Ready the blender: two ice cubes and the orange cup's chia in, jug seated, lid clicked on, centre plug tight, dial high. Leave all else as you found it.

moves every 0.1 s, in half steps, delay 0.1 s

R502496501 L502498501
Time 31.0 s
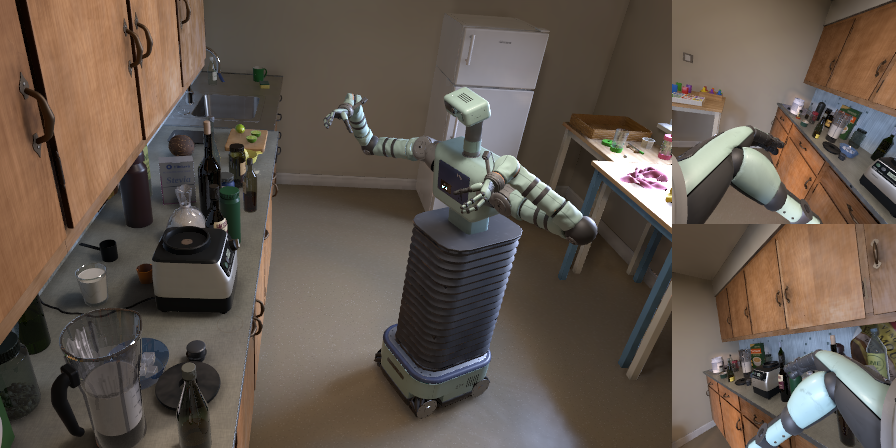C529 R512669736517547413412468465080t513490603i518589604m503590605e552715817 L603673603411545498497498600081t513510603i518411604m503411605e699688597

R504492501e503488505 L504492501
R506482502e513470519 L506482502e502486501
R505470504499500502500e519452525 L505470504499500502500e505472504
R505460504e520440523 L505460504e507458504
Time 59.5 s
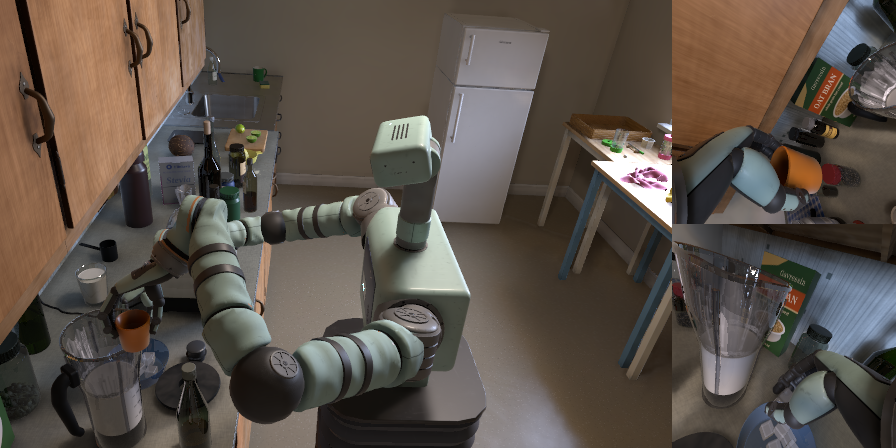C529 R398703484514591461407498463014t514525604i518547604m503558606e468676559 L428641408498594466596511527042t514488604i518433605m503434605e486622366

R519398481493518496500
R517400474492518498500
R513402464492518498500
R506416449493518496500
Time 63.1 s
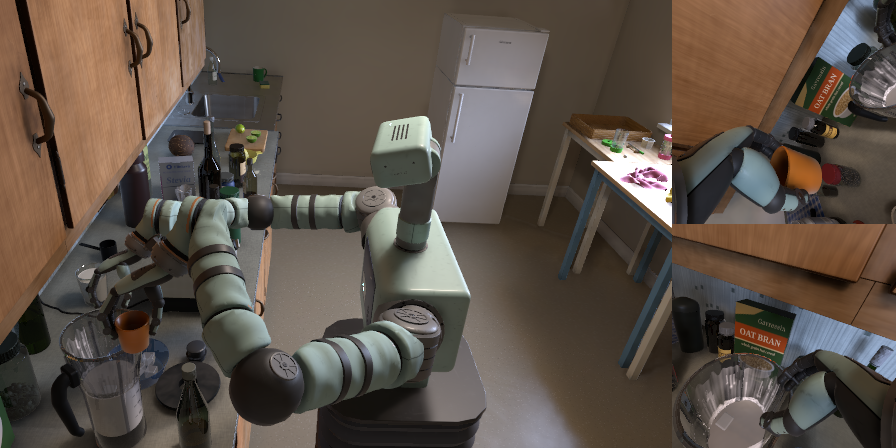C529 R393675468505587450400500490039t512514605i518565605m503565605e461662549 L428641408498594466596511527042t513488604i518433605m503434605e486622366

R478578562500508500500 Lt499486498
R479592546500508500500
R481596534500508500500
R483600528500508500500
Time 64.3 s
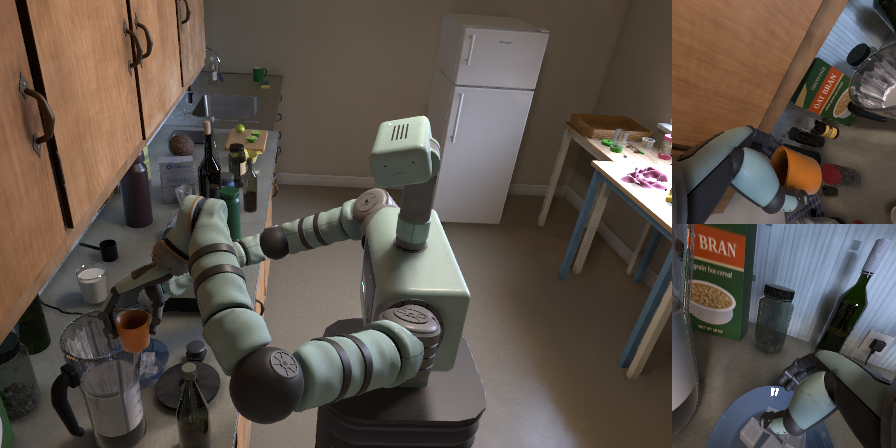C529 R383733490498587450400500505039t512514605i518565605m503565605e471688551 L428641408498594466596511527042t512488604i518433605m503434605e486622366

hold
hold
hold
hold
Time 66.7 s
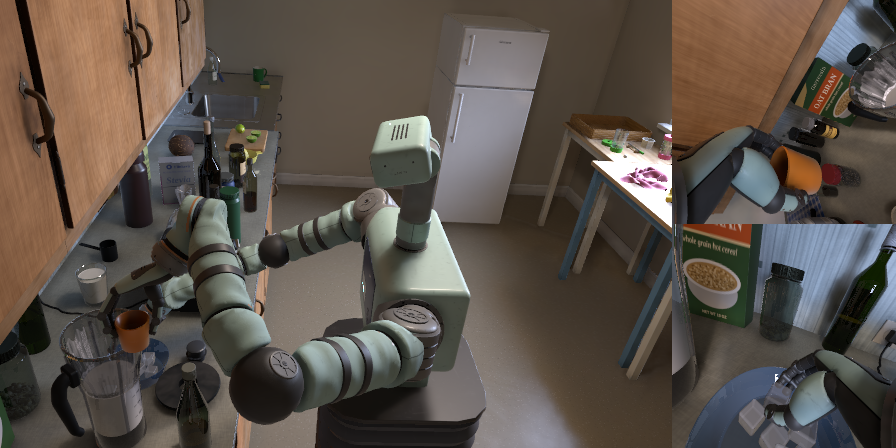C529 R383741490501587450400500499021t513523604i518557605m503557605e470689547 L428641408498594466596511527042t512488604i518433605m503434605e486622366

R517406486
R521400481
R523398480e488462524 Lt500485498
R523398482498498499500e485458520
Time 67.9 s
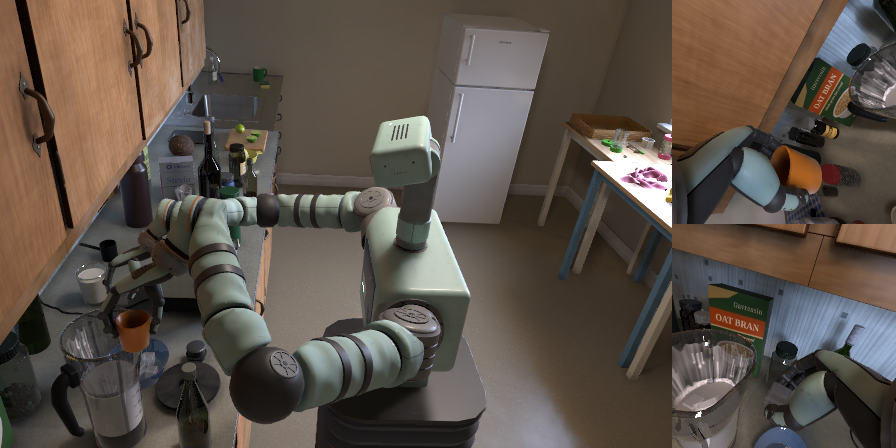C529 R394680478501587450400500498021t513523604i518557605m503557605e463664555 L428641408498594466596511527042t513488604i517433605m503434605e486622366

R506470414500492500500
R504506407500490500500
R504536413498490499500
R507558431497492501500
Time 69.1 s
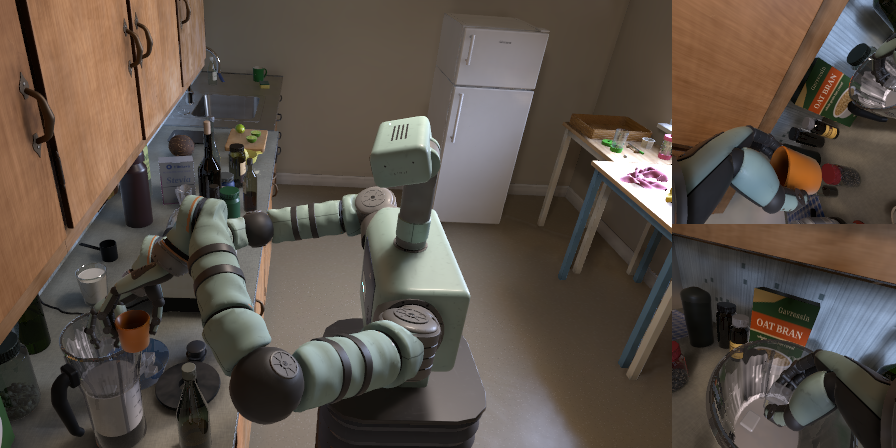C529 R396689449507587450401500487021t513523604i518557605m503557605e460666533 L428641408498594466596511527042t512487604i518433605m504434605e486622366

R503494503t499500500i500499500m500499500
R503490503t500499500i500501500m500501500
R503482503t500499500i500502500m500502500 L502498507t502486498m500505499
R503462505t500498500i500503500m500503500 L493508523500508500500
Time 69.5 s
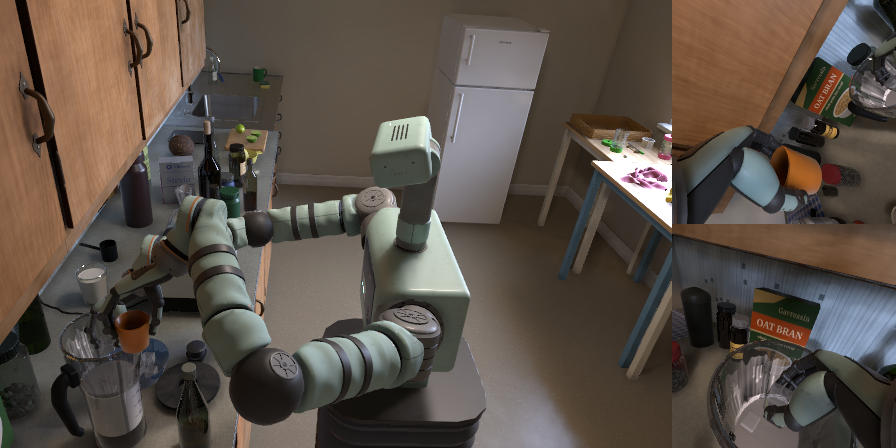C529 R396688449507587450401500487024t512521604i518558605m503558605e460665533 L428641408498594466596511527042t512487604i518433605m504434605e486622367

R503444509501498503500t500498500i500503500m500503500 L480518544500516500500
R505442529506488508500t500496500 L469530566500524500500
R508448553510480514500m500502500 L460538580499530502500
R510458566511474518500i500501500 L458542587499532502500e446570552
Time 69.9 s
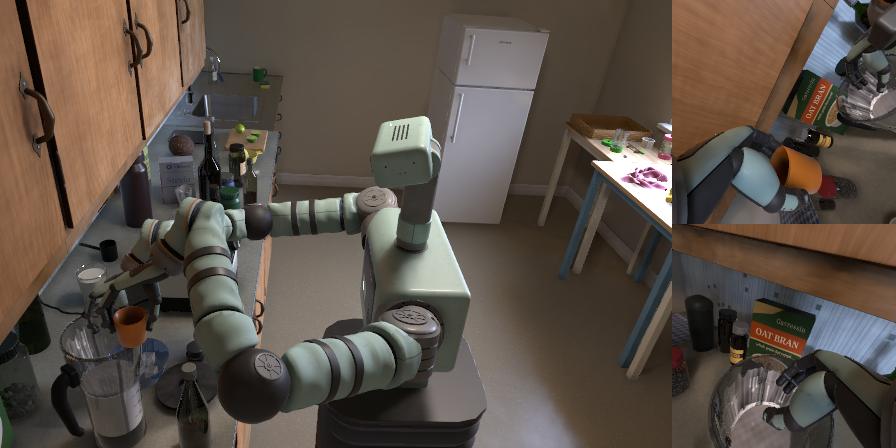C529 R396677453506588453402496481030t512518604i518561605m503561605e459660538 L422647419494594466599511513042t513488604i518433605m503434605e477630373

R512468573513472519500 L459542590500532500500e451572554
R513474571513472519500 L458542587502532501500
R512474567515472519500 L458544585501532503500
R513476565515472519500 L459544583499532502500
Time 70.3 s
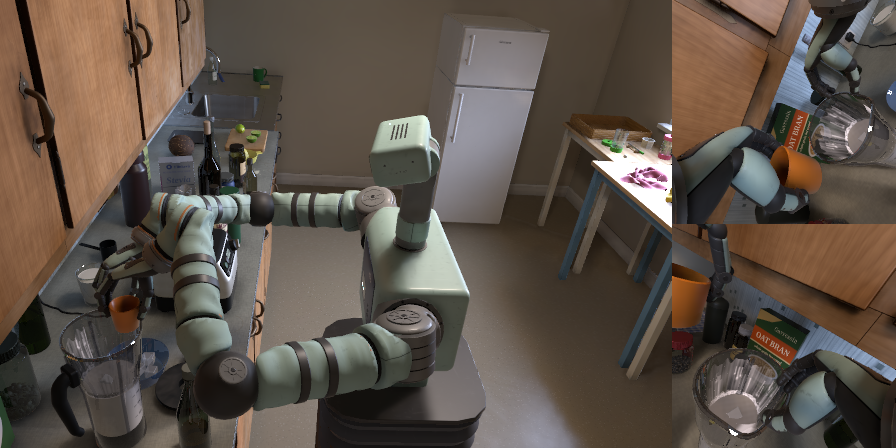C529 R398671469501593463409485460032t512517604i518562605m503562605e461659551 L412657438486594469599511489042t513488604i518433605m503434605e468644386

R514478563515472519500 L457542583501532503500
R512478561513472519500 L458542581504532501500
R510480560513472519500 L462538574508530501500
R513478559515472519500 L477520545518520495500
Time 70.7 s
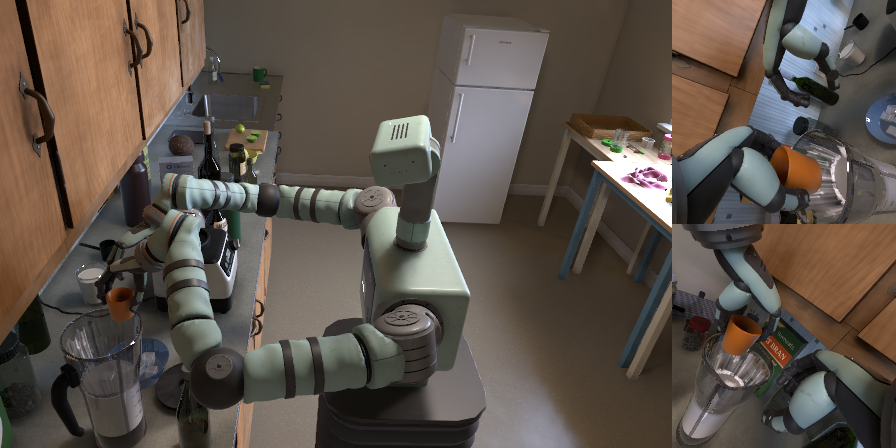C529 R400667483493596473423477440032t512517604i518562605m503562605e465659562 L402667456480595474594511466042t513488604i518433605m503434605e464653398

R513480557515472519500 L494502513528508490500
R513480552515472519500 L501494496535502488500
R513480550515472519500 L503494490536500486500
R513480552515472519500 L501494490534500486500
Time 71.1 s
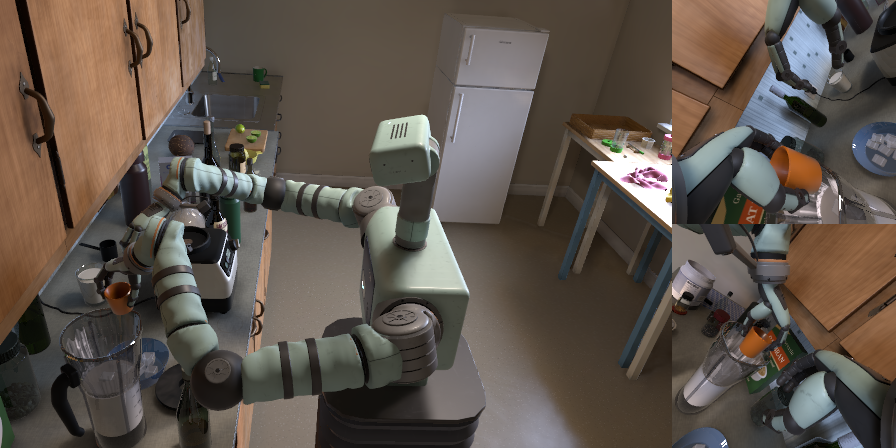C529 R402663496483597481442474423032t512517604i518562605m503562605e469658570 L399669461487599496592511463042t513488604i518433605m503434605e465657396

R512482554515472519500 L500494494534500486500
R510482554515472519500 L501496496534500486500
R511480552513472519500 L501496496532500485500
R511482552513472519500 L501496496532500485500
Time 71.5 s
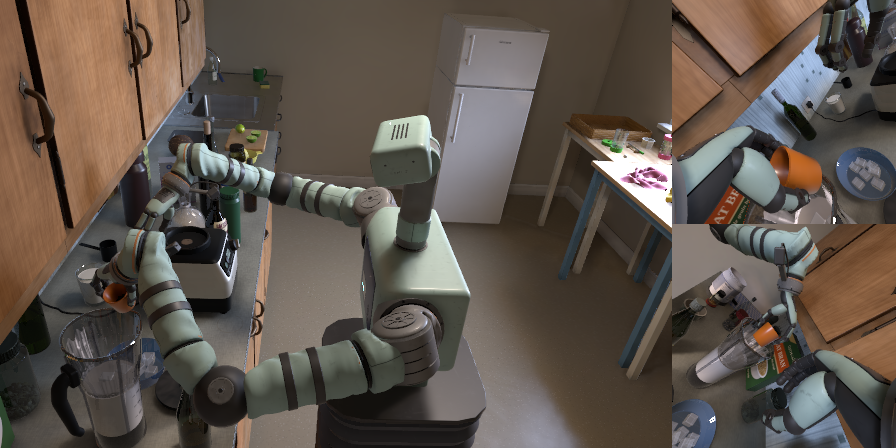C529 R404659508471595487464476410032t512517604i518562605m503562605e472658577 L400669461499598522593509466042t513488604i518433605m503434605e467661393

R511482550515472519500 L502496494533500487500
R511482545515472519500 L501498492533500487500t500486498
R509482543515472519500 L499502489534500486500
R510484541515472519500 L499504491534500486500
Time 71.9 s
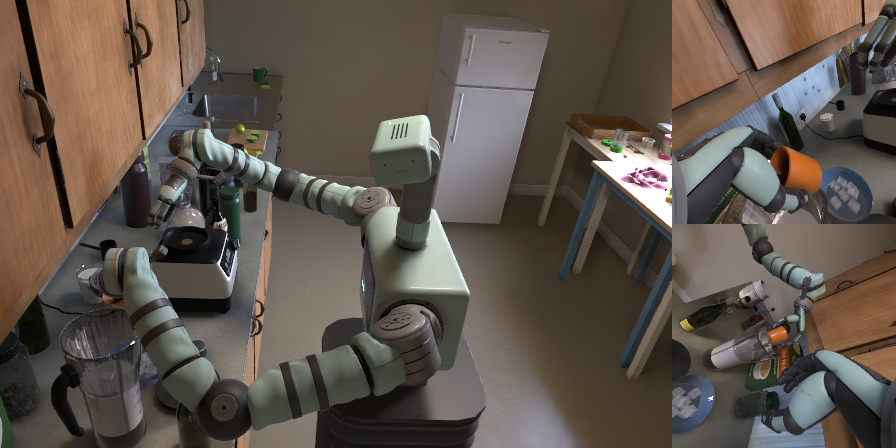C529 R405656520460591489488483402032t512517604i518562605m503562605e475657581 L399668460509588546594507468042t513488604i518433605m503434605e469666390

R511486539515472519500 L499506489534500486500
R509488537515474519500 L499506489534500486500
R509488532513474519500 L499506489532500485500
R509490526512478516500 L499506489532500485500
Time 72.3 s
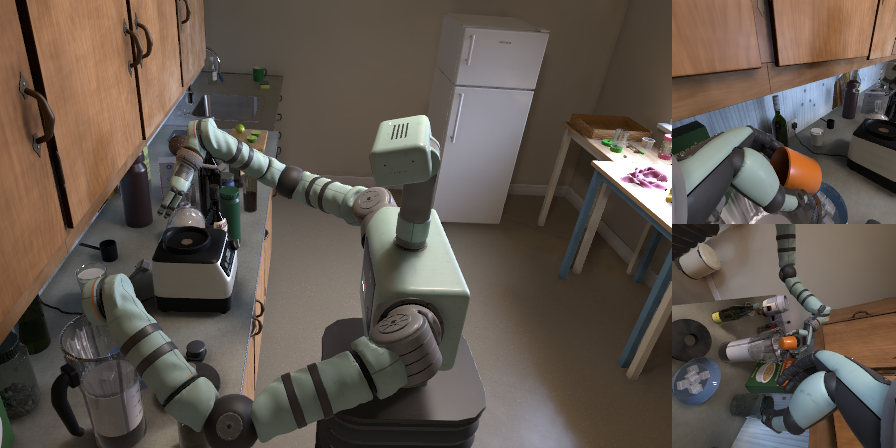C529 R407653528449585489511494401032t512517604i518562605m503562605e478656583 L399670459519572567595504469042t512488604i518433605m503434605e471673390

R507492519509484511500 L499506489534500486500
R503494509505492506500 L500506487534500486500
L498504487534500486500
L496504486532500485500
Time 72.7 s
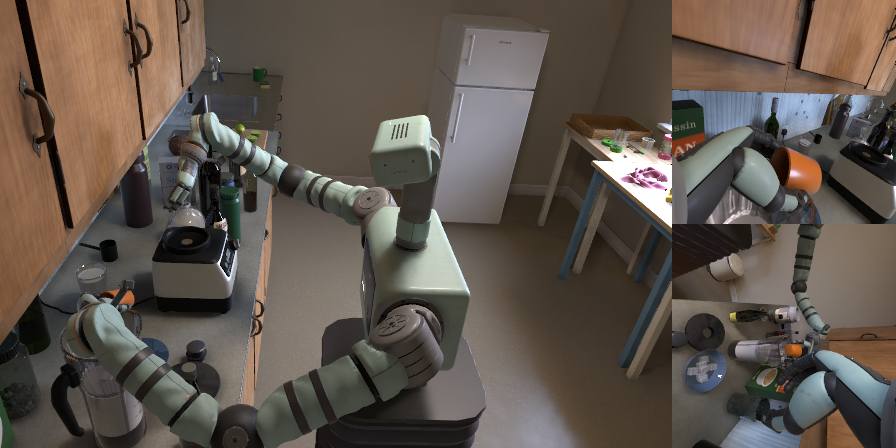C529 R407652532444582487521500402032t512517604i518562605m503562605e478656584 L398671457526550582595501469042t512488604i518433605m503434605e473679391

L497504484532500485500
R504498499 L499502485534498486500
L499502485533498487500
L497498484533500487500
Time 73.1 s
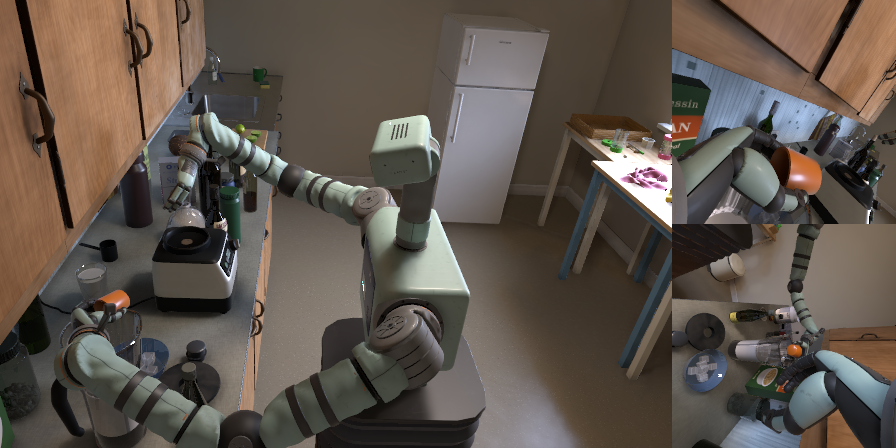C529 R407652532444582488521500402032t512517604i518562605m503562605e478656584 L397671455530525592595497470042t512488604i518433605m503434605e475684393

L496494486534500486500
L497490484532500485500
L497488484532500485500
L499488485532500485500
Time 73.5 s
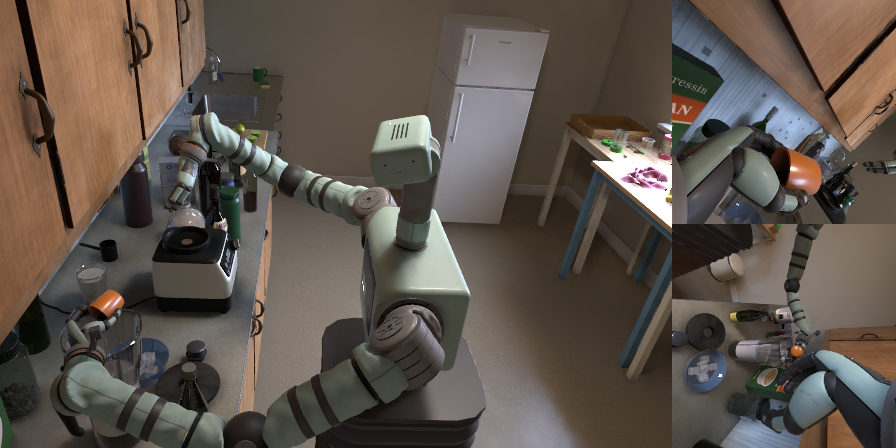C529 R407652532444582488521500402032t512517604i518562605m503562605e478656584 L395669451531497595595494469042t512488604i518433605m503434605e475687396

L498490487531500487500
L499490489526500489500
L501490492519500491500
L502494494510500495500
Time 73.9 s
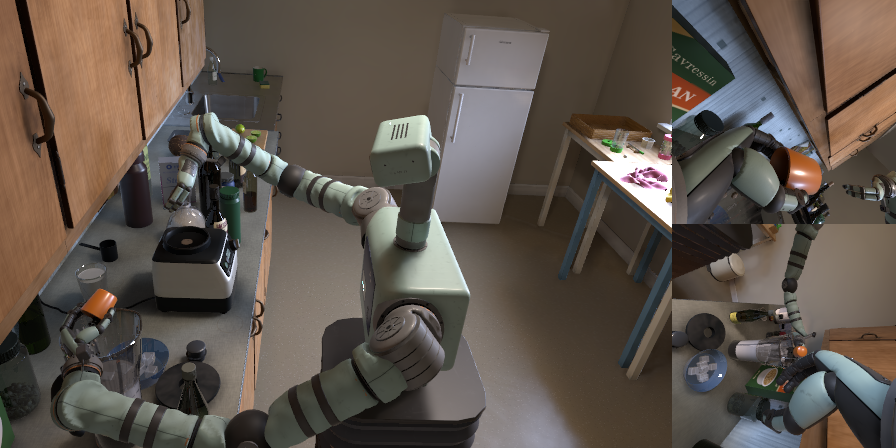C529 R407652532444582488521500402032t512517604i518562605m503562605e478656584 L394667449530474592594492467042t512488604i518433605m503434605e476689398

hold
hold
hold
hold
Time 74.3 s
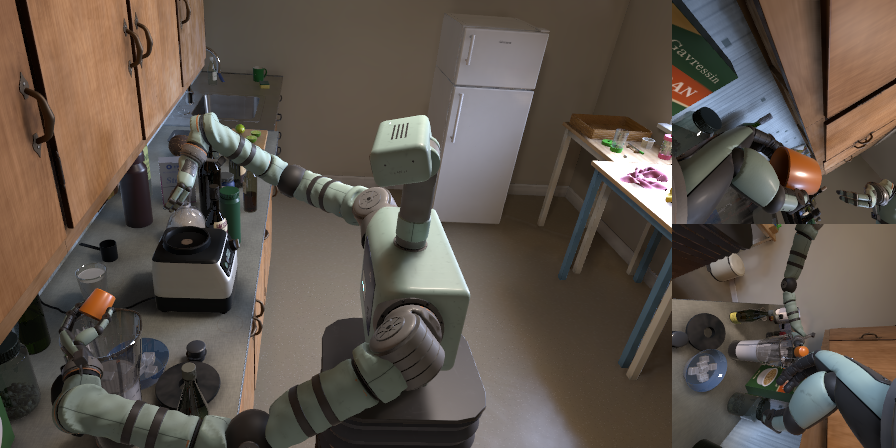C529 R407652532444582488521500402032t512517604i518562605m503562605e478656584 L394667448530471591594491467042t512488604i518433605m503434605e476690399

hold
R504498495 L504494499
hold
hold
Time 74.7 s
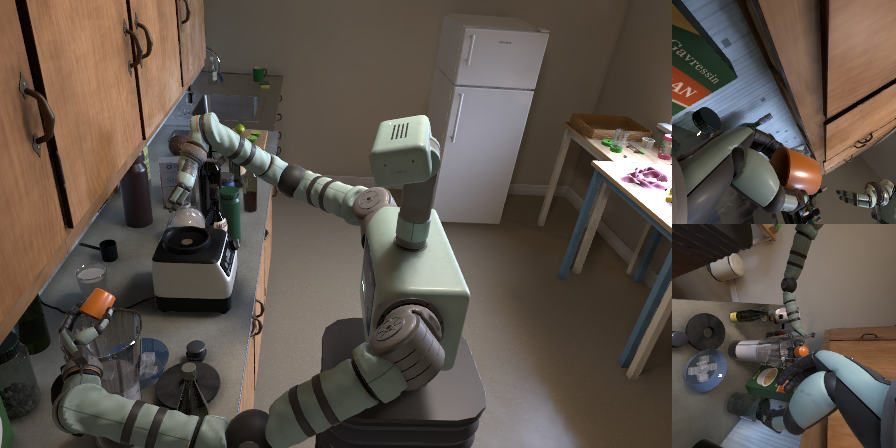C529 R407652532444582488521500402032t512517604i518562605m503562605e478656584 L394666448530471591594492467042t512488604i518433605m503434605e476690398

R503496499 Lt502486498
hold
hold
hold
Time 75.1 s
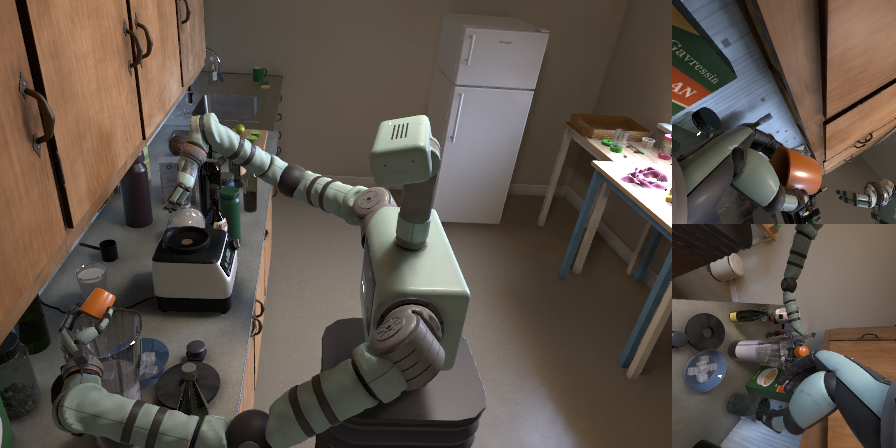C529 R407652532444582488521500402032t512517604i518562605m503562605e478656584 L394667448530471591594491467042t513488604i518433605m503434605e476690398

hold
hold
hold
hold
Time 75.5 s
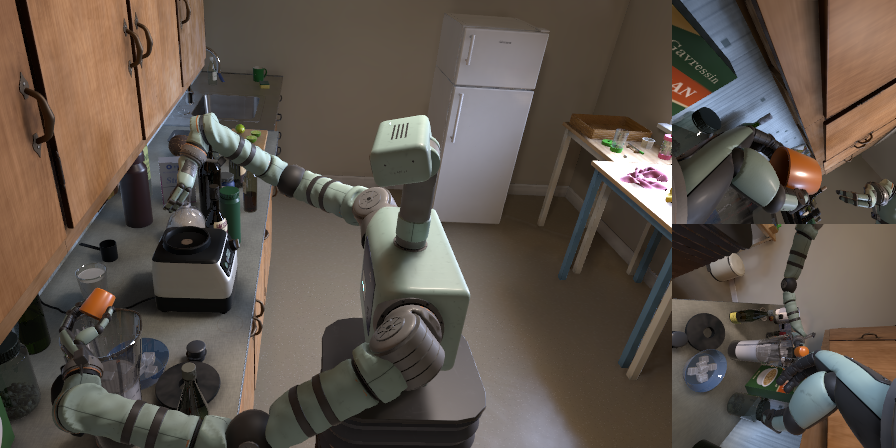C529 R407652532444582488521500402032t512517604i518562605m503562605e478656584 L394667448530471591594491467042t513488604i518433605m503434605e476690398

hold
hold
hold
hold
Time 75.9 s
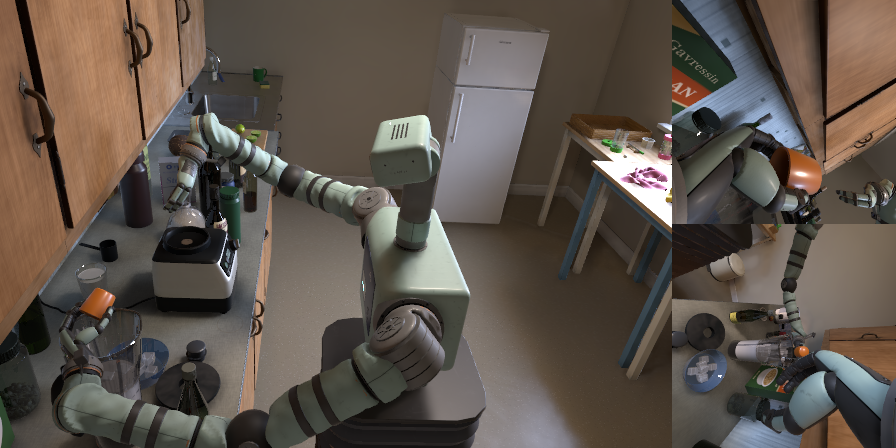C529 R407652532444582488521500402032t512517604i518562605m503562605e478656584 L394667448530471591594491467042t513488604i518433605m503434605e476690398

hold
hold
hold
hold
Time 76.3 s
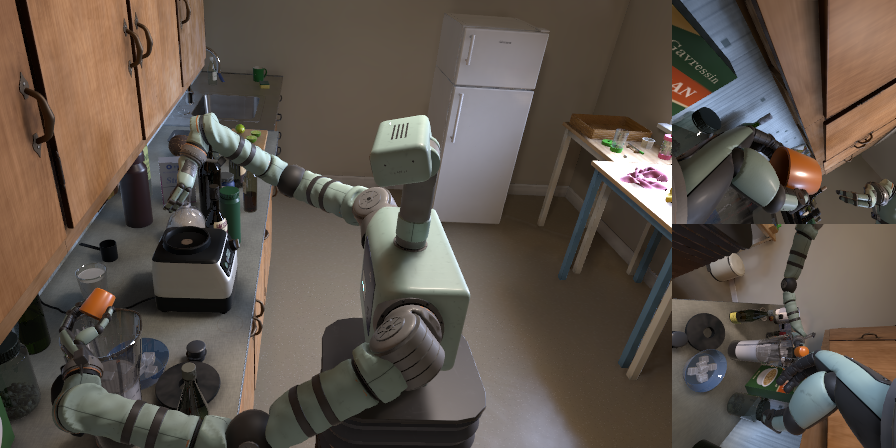C529 R407652532444582488521500402032t512517604i518562605m503562605e478656584 L394667448530471591594491467042t513488604i518433605m503434605e476690398

hold
hold
hold
hold
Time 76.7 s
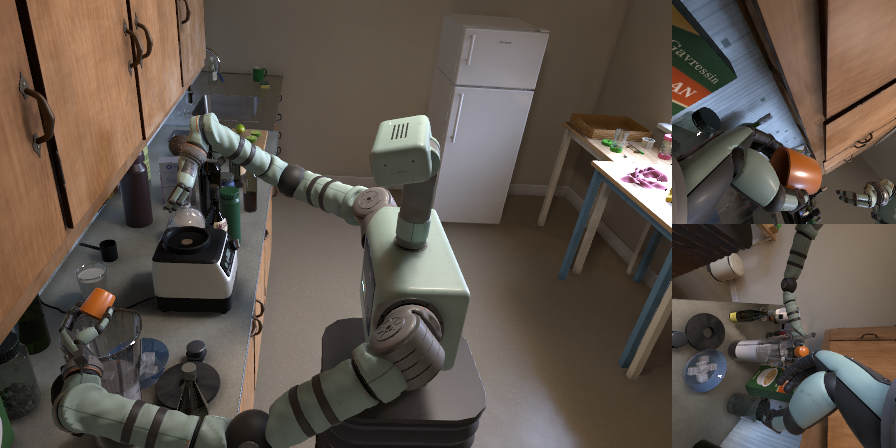C529 R407652532444582488521500402032t512517604i518562605m503562605e478656584 L394667448530471591594491467042t513488604i518433605m503434605e476690398

hold
hold
hold
hold
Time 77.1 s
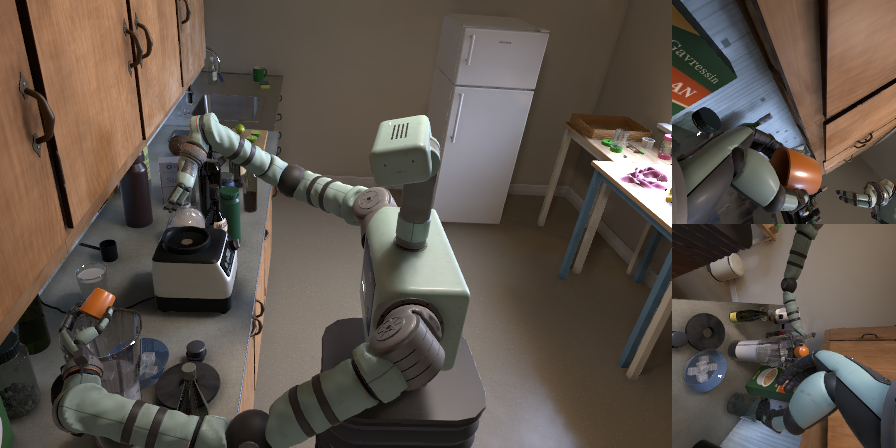C529 R407652532444582488521500402032t512517604i518562605m503562605e478656584 L394667448530471591594491467042t513488604i518433605m503434605e476690398

hold
hold
hold
hold
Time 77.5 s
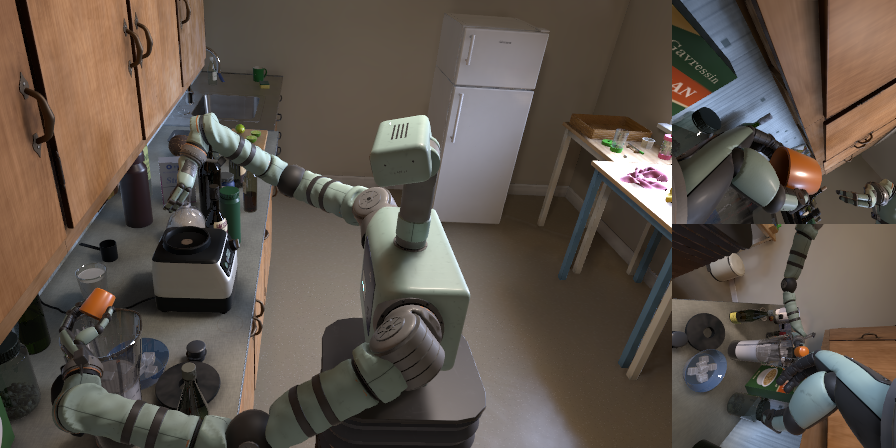C529 R407652532444582488521500402032t512517604i518562605m503562605e478656584 L394667448530471591594491467042t513488604i518433605m503434605e476690398

hold
hold
hold
hold
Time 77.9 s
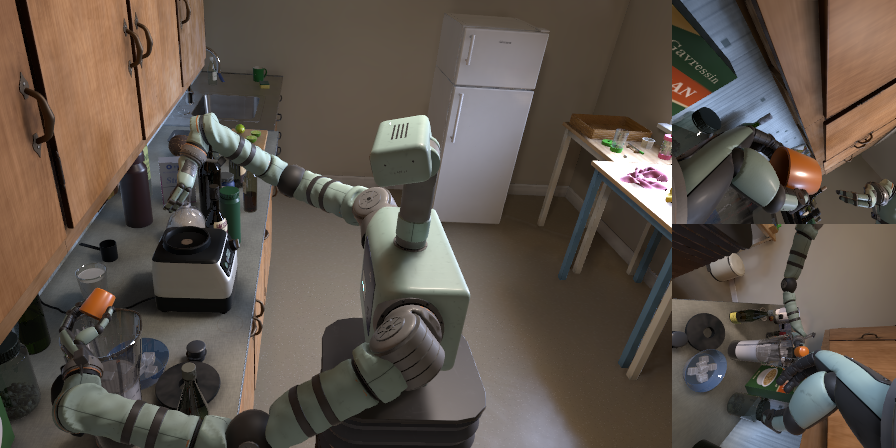C529 R407652532444582488521500402032t512517604i518562605m503562605e478656584 L394667448530471591594491467042t513488604i518433605m503434605e476690398

L507500504487500507500
L510504509472500514500
L512508514460500519500
L513510519451500522500
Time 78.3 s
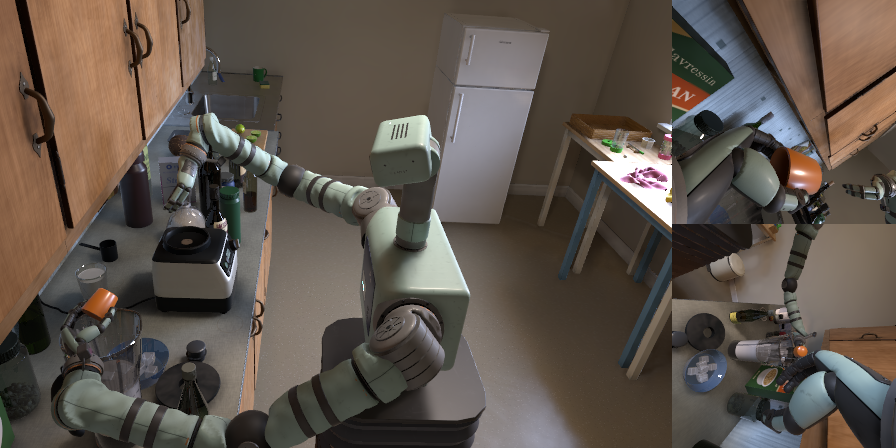C529 R407652532444582488521500402032t512517604i518562605m503562605e478656584 L395668450531487594595494468042t513488604i518433605m503434605e476688396

L513506519447500523500
L515498519446500525500
L514490521446500525500
L516486516445498522500e488466486
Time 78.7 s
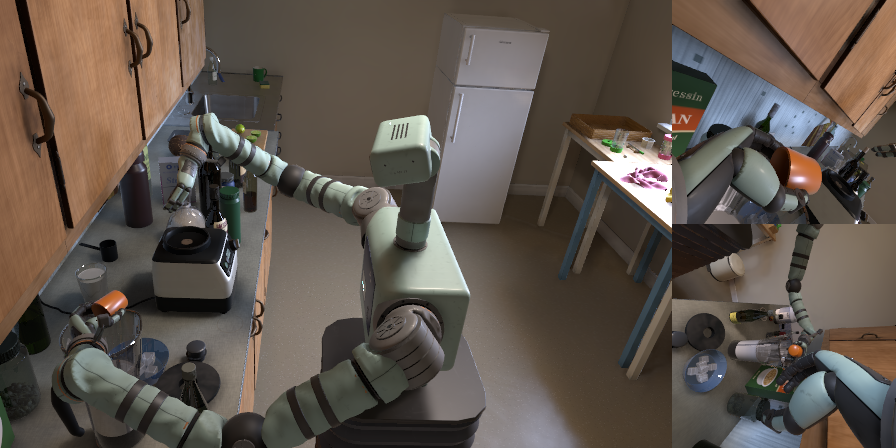C529 R407652532444582488521500402032t512517604i518562605m503562605e478656584 L397671455529531591595499470042t513488604i518433605m503434605e474682391

L523480486445490514500e497462463
L533476454448480505500
L541472429451472497500
L546470416452468493500
